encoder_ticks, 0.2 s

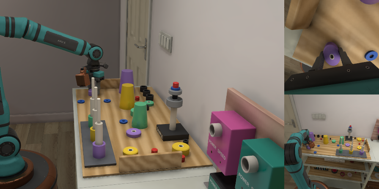R joints -49 -8 120 0 68 151, 380 372 848, 0 0 -100, 98 -21 0, 45. Base. Camera 1163 -1150 1436, -29 90 -33, 95 32 4
1486,1957,3411,2049,2823,3769,45,0,0,2048

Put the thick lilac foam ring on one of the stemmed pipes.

1487,1955,3405,2049,2831,3768,42,0,0,2048
